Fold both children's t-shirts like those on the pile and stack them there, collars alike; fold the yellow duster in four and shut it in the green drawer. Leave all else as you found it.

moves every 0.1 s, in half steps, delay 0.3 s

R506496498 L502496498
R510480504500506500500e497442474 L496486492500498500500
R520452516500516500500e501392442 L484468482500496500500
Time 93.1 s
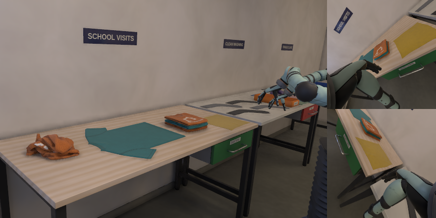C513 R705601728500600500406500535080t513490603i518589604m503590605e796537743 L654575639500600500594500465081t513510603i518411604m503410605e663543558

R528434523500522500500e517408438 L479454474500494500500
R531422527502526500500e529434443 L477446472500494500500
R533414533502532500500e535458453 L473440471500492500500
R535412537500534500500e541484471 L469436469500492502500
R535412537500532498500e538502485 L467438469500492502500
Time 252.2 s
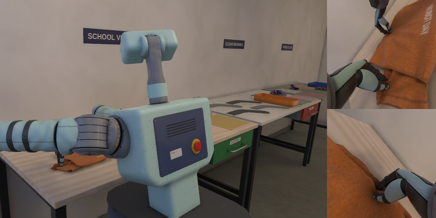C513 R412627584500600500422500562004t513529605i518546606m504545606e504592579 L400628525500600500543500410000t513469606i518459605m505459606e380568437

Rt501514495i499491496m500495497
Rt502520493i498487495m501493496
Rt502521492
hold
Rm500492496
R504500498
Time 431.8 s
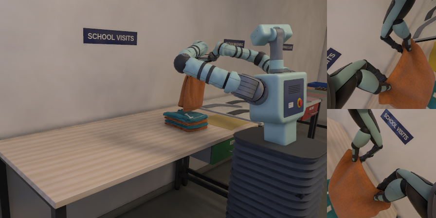C513 R562544700488599507412486545002t510526606i517541605m501542607e658516709 L543544682494599513540514410002t516474606i519460605m507460606e527521588

R461500525500502500500 L461500525
R464500523 L463500525500500502500
R465502525 L464500523
R465502525 L464502523500500500500
R465504525500502500500 L465506525
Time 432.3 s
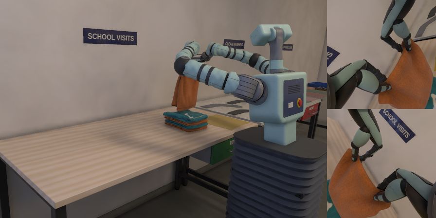C513 R551545707489599506412487546002t510526606i517541605m501542607e649519707 L532545689495599513539513409002t516474606i519460605m507460606e528524592

R469508525 L469508525
R471510525 L471510525500500502500
R471510525 L473510525
R473510525 L473508525
R473508525 L471508525500502500500
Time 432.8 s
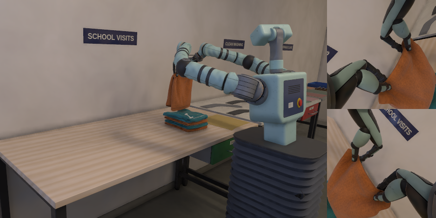C513 R541547714489599505412488547002t510526606i517541605m501542607e639522702 L522547697496599512539512409002t516474606i519460605m507460606e531527599

R471508525 L472508523
R474510523500502500500 L474508521
R486506514 L486504512
hold
R506494496
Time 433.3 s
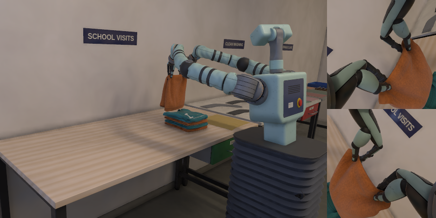C513 R532551723489599505412488547002t510526606i517541605m501542607e626526693 L512551705496599511538511408002t516474606i519460605m507460606e538529610

hold
hold
L502498498
hold
R506498498
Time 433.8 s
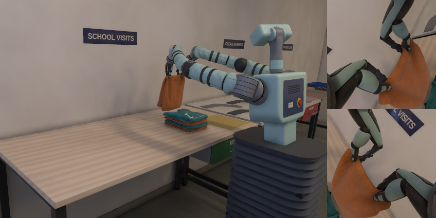C513 R530552724490599505413488547002t510526606i517541605m501542607e625526692 L511552706496599511538512408001t516474606i519460605m507460606e538530610

R508498498
hold
hold
hold
hold
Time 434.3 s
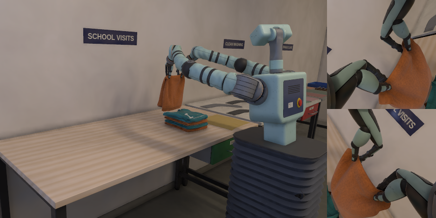C513 R530552725489599505413488547002t510526606i517541605m501542607e626527692 L511552707496599511538512408001t516474606i519460605m507460606e539530611

hold
hold
hold
hold
hold
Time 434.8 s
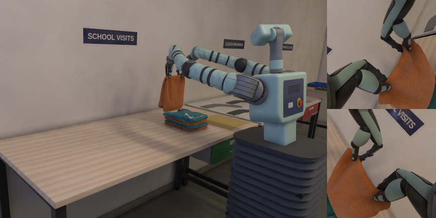C513 R530552724490599505413488547002t510526606i517541605m501542607e626527692 L511552707496599511538512408002t516474606i519460605m507460606e539530611

hold
hold
hold
hold
hold
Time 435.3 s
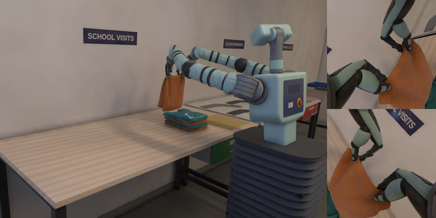C513 R530552724490599505413488547002t510526606i517541605m501542607e626527692 L511552707496599511538512408002t516474606i519460605m507460606e539530611

hold
hold
hold
R512506488502500500500 L510506488
R520514480504500502500 L518516480502500502500
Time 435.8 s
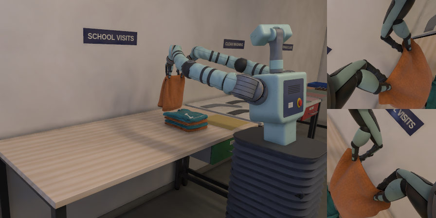C513 R530552724490599505413488547002t510526606i517541605m501542607e626527692 L511552707496599511538512408002t516474606i519460605m507460606e539530611

R522520478502500504500 L520520478504500502500
R522524478502500504500 L520524478504500502500
R520526478502498504500 L520526478506500502500
R520526478500498504500e526510521 L520524476
R522524478500500504500 L520524476504502500500
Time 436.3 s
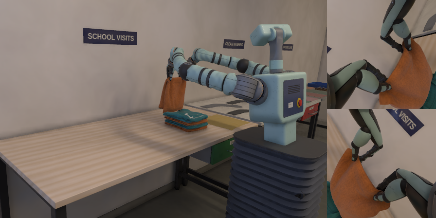C513 R534556721487599508413485547002t510526606i517541605m501542607e634529700 L514556703494599513539514409002t516474606i519460605m507460606e532533603

R524520478502500504500 L522522476504500500500
R524520476502500504500 L522520476504500502500e487508474
R524520476502500504500 L522522476504500502500
R522522476502500504500 L523520474504500502500
R522520476502500504500 L522520476504502500500
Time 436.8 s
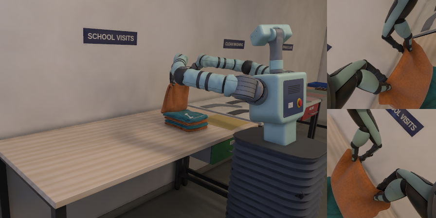C513 R539563715483598510413480546002t510526606i517541605m501542607e642531706 L519563698492598518538519410002t516474606i519460605m507460606e527537594

R522522476 L522522476504502500500
R522522478502500504500 L522522476504500502500
R522520478 L522520476504500502500
R524522476502500504500 L522522476504500502500
R524522476502500504500 L522522476506500502500
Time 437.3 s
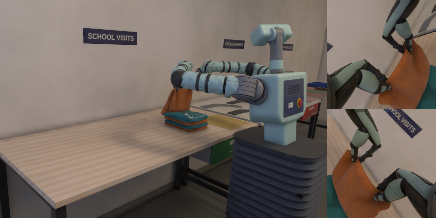C513 R544570710480597512414476546002t510527606i517541605m501542607e647533709 L525570692491597522538524410002t516474606i519460605m507460606e524540588

R524524476502500504500 L522524476
R522524476502500504500 L522524476504500502500
R522524476502500504500 L522524476506500502500
R522524476504500506500 L523524474506500502500
R522524476 L523524474504500502500
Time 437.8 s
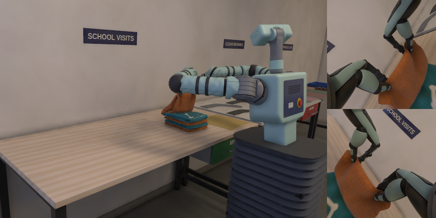C513 R551577703475596514416471545002t510527606i517541605m501543607e653539712 L531577686489596527537529412002t516474606i519460605m507460606e521546581

R524524476502500504500e512516504 L522524476504500502500
R524526476502500506500 L522526476504500502500
R522524476502500504500 L522526476504500502500
R522524476502500504500 L522524476506500502500
R522524478502500504500 L520522478506500502500
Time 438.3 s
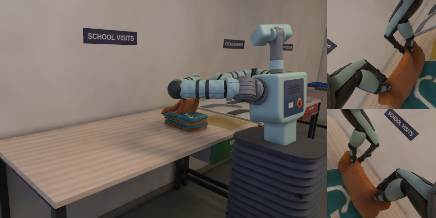C513 R556584698470594516417466545002t510527606i517541605m501543607e655543713 L536584680487594531537534414002t516474606i519459605m507460606e521551577

R520522480502500504500 L518522480504502502500
R518520480504500504500 L518522480504502502500
R518520480504500504500 L518520480504500502500
R518520480502500506500 L518520480504500502500
R520522480502500506500 L520520480504500502500e502520488
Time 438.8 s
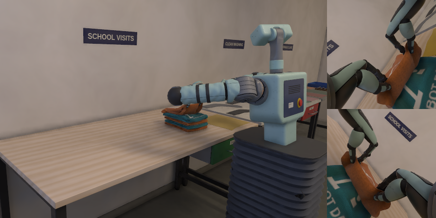C513 R562592691466592519419461544002t510527606i517541605m501543607e658551713 L542592674485592536535539415002t516474606i519459605m507460606e521560571

R520522480502500504500 L520522478506500502500e504520488
R518520480502500504500 L518522478
R518518480504500504500 L516518482504500502500
R516518482502500504500e504518496 L516518482506500502500
R516516482502500504500e504516496 L516516482506500502500
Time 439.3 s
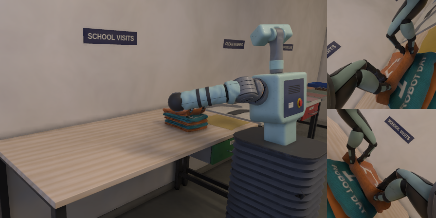C513 R567599686462590521421456543002t510527606i517541605m501543607e660559713 L547599668483590541535544417001t516474606i519459605m507460606e522566568

R516516482502500504500e504520496 L514514484504500502500
R510508490 L510508490
hold
L502498498
R502498498
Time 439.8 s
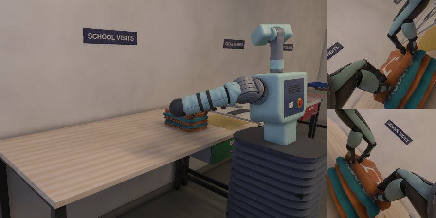C513 R570604682458588523423453542002t510527606i517541605m501543607e662564712 L550603664482588544534548419001t516474606i519459605m507460606e524571565

hold
hold
L502496500
R500496500
L500498500
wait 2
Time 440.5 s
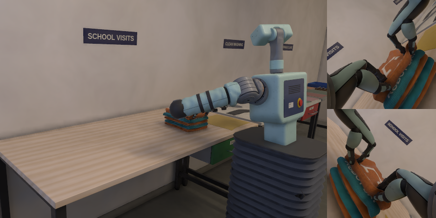C513 R570604682458588523423452542002t510527606i517541605m501543607e662564712 L551604664482588544534548419001t516474606i519459605m507460606e524572564

hold
R502496498t504525491i499489495m503492495 L504494498t499477492i497509496m497506496
R502494498t503511496i500503500m502502498 Lt498490496i499497500m497496499
R502492498t503494499i500517501m502516499 L502492498t498506499i500483501m498482500
R504492498t502487499i500520500m501518499 L502492498t498512499i500479501m499478500
Rt502484499i499520498m501518498 L502492498t499514499i499479499m500480499
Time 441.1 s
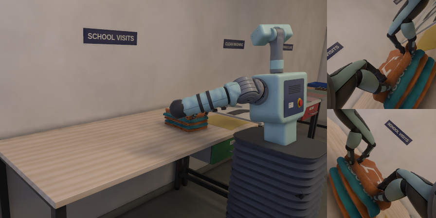C513 R570604682458588523423453542003t510527606i518542605m502544607e661564712 L551604664482588544534548419002t515474606i518459605m505459606e524572565

R502494498t500490499i500511499m501509499 L504492498t499509499i499487498m500490499
R502492498i500504500 L504494498498500500500t500503500i500495499m500497500
R502492498t500499500 L502494498
R502494498t500501500i500499500m500499500 L502492498i500501500
R502494498500498498500t500501500i500499500
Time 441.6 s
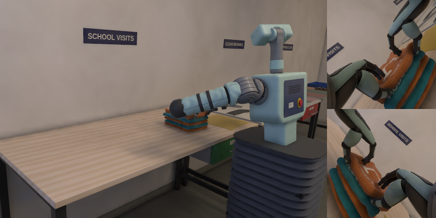C513 R571603682458588523423453542036t513515604i517564605m503564605e662564712 L551603664481588544534548419036t513485604i517437605m504436605e524571565

R502492498 L502494498
R502492498 L502492498
R502494498 L504492498
R504492498498500500500 L504490498498500498500
R504480496496500496500 L504482496494500498500
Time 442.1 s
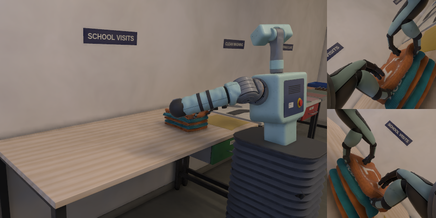C513 R571602681459588522422453541036t513515604i518564605m504564605e662562712 L551602664482588543534547419036t513485605i518436605m503436606e523570565

R506470494496500492500 L506470494492500498500
R506468494496500490500 L508466494490500496500
R506466494494500490500 L508466496488500496500
R506466494494500490500e492464504 L506466496488500496500
R506464496494500490500e492458504 L504464496488500496500e492458512
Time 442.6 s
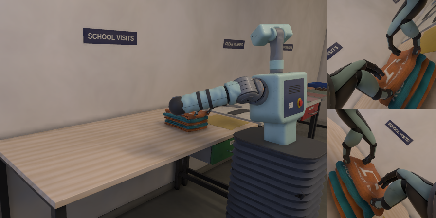C513 R572597681463591520420458542036t513515604i518564605m504563605e661558713 L552597663483591539535543417036t513485605i518436605m503436606e522566567

R506452512492502486500 L492452496484496492500e490444512
R507440528490504480500 L478442498480494490500e492436512
R507438532488504478500 L474438497478494490500e494430512
R507436534486504478500 L472436497476492490500e496432510
R509436534486504478500 L472436499476492490500
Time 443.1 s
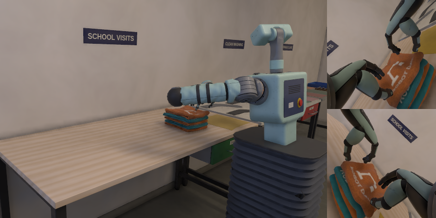C513 R573588681472595515416468545036t513515604i518564605m504563605e660548714 L552588662488595528538531413036t513485605i518436605m503436606e520556570

R509440530488502478500 L476440500478492490500
R506462516492502486500 L488462498486496494500
hold
hold
hold
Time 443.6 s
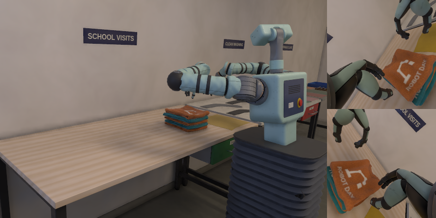C513 R576571691494600503414494550036t513515604i518564605m504563605e664530714 L544571661497600506547506412036t513485605i518436605m503436606e520537573

L502496498 B499497500
B497490501
B495480502
R510496504 B492469503
B489460504
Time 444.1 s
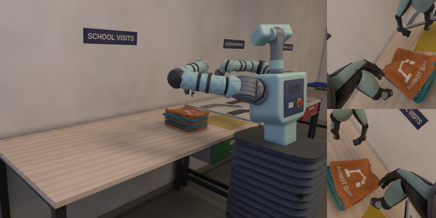C513 R576571691496600503414495551036t513515604i518564605m504563605e665530715 L544571661498600505547505412036t513485605i518436605m503436606e522537574

B487452505
B486445505
B484441505
B483439506
B484438506
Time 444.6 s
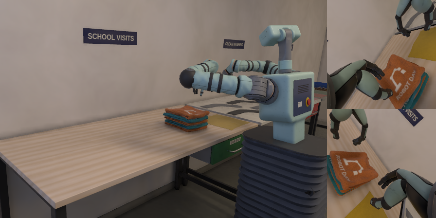C513 R594571701495600503413495549036t513515604i518564605m504563605e685530727 L563570670497600505548505412036t513485605i518436605m503436606e543537584

L502498498 B484439506
B485442506
B486447505
B488454504
B490462504
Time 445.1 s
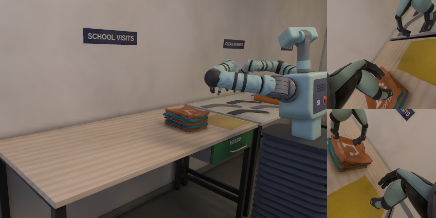C513 R623571716495600503412495547036t513515604i518564605m504563605e712530745 L592570685497600505550505414036t513485605i518436605m503436606e574537598

B492472503
B495483501
hold
hold
hold
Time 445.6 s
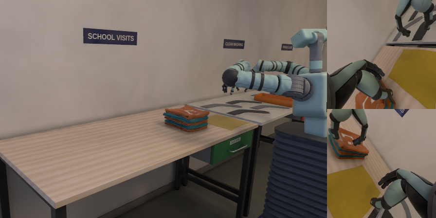C513 R640571727495600502411494546036t513515604i518564605m504563605e726530754 L610570695497600504551505414036t513485605i518436605m503436606e590537605

hold
hold
hold
hold
hold
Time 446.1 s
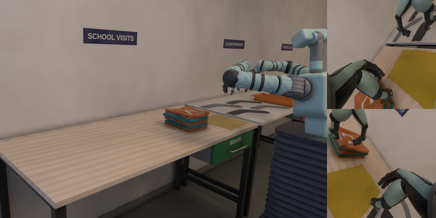C513 R640571727495600503411495546036t513515604i518564605m504563605e727530755 L610571695497600505551505414036t513485605i518436605m503436606e591537606

hold
R485520526500504500500t500504500i500495500m500496500 L480520518500494500500t500494500i500504501m500506500
R473542553498510498500 L459542537498490500500
R467550563498512498500t500504500i500495500m500496500 L451550545498488498500i500505500m500506500
R465552563500510498500t500503500i500496500m500496500 L449550543500488498500m500501499
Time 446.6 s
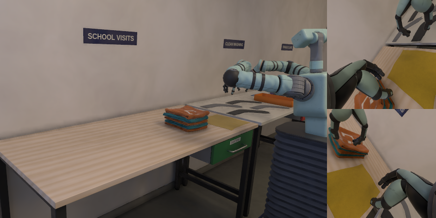C513 R640571727495600503412495546036t513515604i518564605m504563605e727532755 L610571696497600505552506415036t513485605i518436605m503436606e591539607

R467550561500510500500t500503500 L451550541500488500500t500492498i500507498m500503499
R467548559500512500500t500503500i500497499m500499500 L453550541500488500500t500498500i500502500m500501500
R467548559500512500500t500501500i500499500m500499500 L453548541500488500500t501493498i500505499m500503499
R467550559500510500500t500502500i500498500 L451548541500488502500t500503501i500498501m500499501
R467550561500510500500t500509498i500494499m500497499 L449550541500488502500t500502500i500499500m500500501
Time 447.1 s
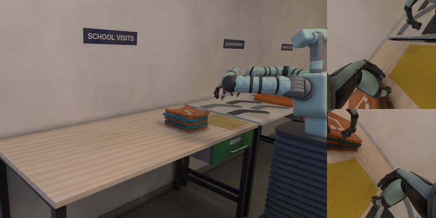C513 R630586745498600501417498555024t513520604i518557605m504557605e722542754 L596586708499600502561502421020t513476604i518444605m503443605e593548616

R467550563500512500500t500501500i500499500m499500500 L449550543500488500500m500499501
R467550561500512500500i500502500 L451550543500488500500t500502500i500499500
R469552557500510500500m500501501 L455550539500488500500
R475560546502506500500 L465560529500490502500
R481568532i500501500 L476568520
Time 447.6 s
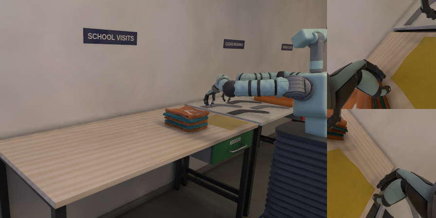C513 R621599761500600500422500563015t513526603i518552605m504556604e715549751 L583599719500600500569500428021t513477604i518444605m503443606e597555626

R483574526 L482574516502498502500
R486570522 L484570516502498502500
R492548514 L490548508502498502500
R498524504 L498524500
R502512498 L502512498
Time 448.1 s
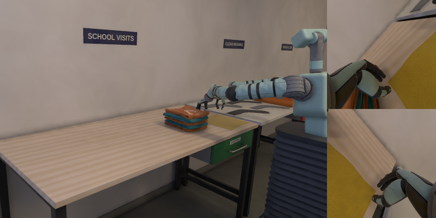C513 R614619774501600499425501567021t513523604i518556605m504557605e702562740 L573620727501600499574499433022t513478604i518443605m503443606e607565640

R504512496 L504510498
R504512496 L504512498
R504512498 L502512498
hold
L502500496
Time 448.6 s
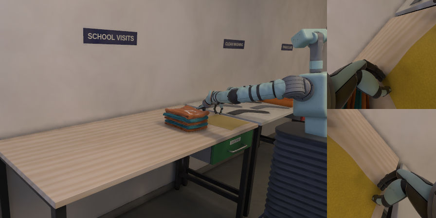C513 R613627775500600500425500567021t513523604i518556605m504557605e699565737 L572627728500600500574500433022t513478604i518443605m503443606e610568642

hold
R502500496
Rt500499500i500501500 Lt500500501
Rt500499501i500501501
R504502496504500504500 L502502498502500504500
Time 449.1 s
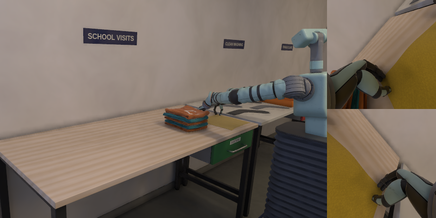C513 R613628775500600500426500567021t513522604i518556605m504556605e698565736 L572628728500600500574500433022t513478604i518444605m504444605e610568642

R506504496506500508500 L504504498506500506500
Ri500501500
L502506498502500502500
Rt499497500
Rt499496500 Lt501501500
